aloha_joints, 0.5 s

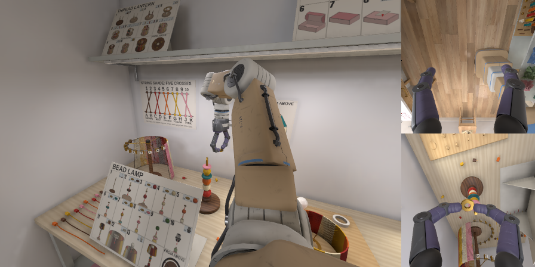R joints -10 136 -35 64 -67 61 -5, 202 -701 299, 0 0 -100, 31 95 0, 19, tips 0 -19 130, 0 17 131. L joints 139 27 -137 75 -83 44 -147, 436 362 296, 0 0 -100, 0 -100 0, 126, tips 0 75 146, 0 -74 147. Torso joints 482. Base. Head -69 19. Camera 56 -88 594, 34 -88 -33, -93 -36 0
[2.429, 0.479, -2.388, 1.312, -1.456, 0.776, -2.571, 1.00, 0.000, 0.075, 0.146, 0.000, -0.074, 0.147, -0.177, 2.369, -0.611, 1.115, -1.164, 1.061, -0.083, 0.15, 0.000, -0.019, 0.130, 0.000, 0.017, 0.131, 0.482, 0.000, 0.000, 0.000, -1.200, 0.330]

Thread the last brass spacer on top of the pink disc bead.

[2.432, 0.482, -2.386, 1.318, -1.457, 0.775, -2.569, 1.00, 0.000, 0.075, 0.146, 0.000, -0.074, 0.147, -0.414, 2.337, -0.408, 0.971, -1.165, 1.089, 0.196, 0.03, 0.000, -0.013, 0.127, 0.000, 0.007, 0.126, 0.482, 0.000, 0.000, 0.000, -1.200, 0.333]
